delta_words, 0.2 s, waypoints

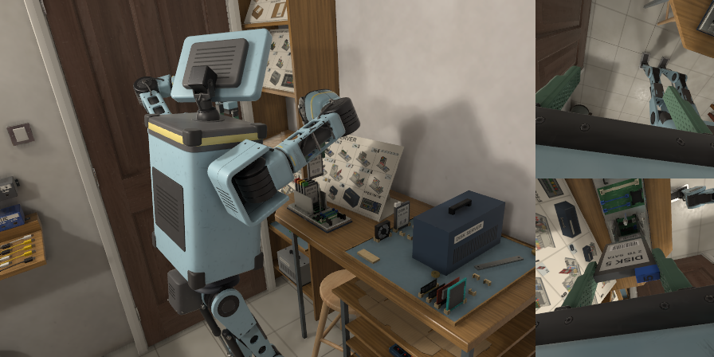R 121 539 1451, 0 100 0, -86 0 -51, 70. L -216 443 1671, 0 100 0, 58 0 -82, 110. Base. Camera 791, -4 39 92, 99 12 0

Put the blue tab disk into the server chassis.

R left 11 down 13 away 8 tipaway 0 close 10 L right 0 B500500500
